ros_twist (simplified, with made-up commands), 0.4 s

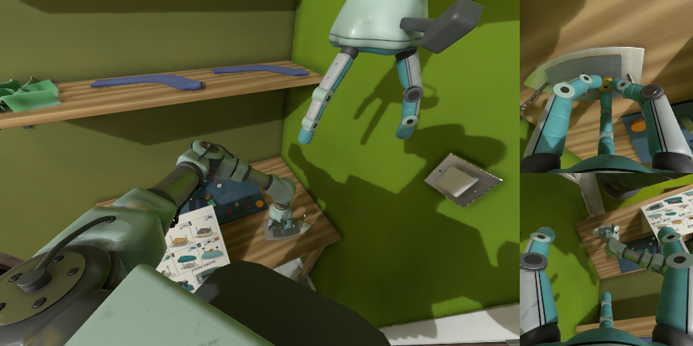R 383 24 619, 0 0 -100, 0 100 0, 142, tips 0 -82 147, 71 41 147, -71 41 147. L 487 125 50, 0 0 -100, -83 56 0, 16, tips 0 15 146, 17 -6 148, -13 -8 147. Base. Camera 100 36 746, 65 30 -70, 42 -91 0

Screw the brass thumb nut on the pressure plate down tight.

right_twist: {linear: {x: 0.000, y: 0.000, z: 0.000}, angular: {x: 0.00, y: 0.00, z: 0.00}}
right_gripper: {position: 0.142}
right_thumb: {thumb_x: 0.000, thumb_y: 0.000, thumb_z: 0.000}
right_index: {index_x: 0.000, index_y: 0.000, index_z: 0.000}
right_middle: {middle_x: 0.000, middle_y: 0.000, middle_z: 0.000}
left_twist: {linear: {x: -0.002, y: 0.000, z: 0.006}, angular: {x: 0.02, y: 0.01, z: 1.88}}
left_gripper: {position: 0.014}
left_thumb: {thumb_x: 0.000, thumb_y: 0.000, thumb_z: 0.003}
left_index: {index_x: -0.014, index_y: -0.007, index_z: -0.003}
left_middle: {middle_x: -0.002, middle_y: 0.003, middle_z: -0.001}
cmd_vel: {linear: {x: 0.000, y: 0.000}, angular: {z: 0.000}}
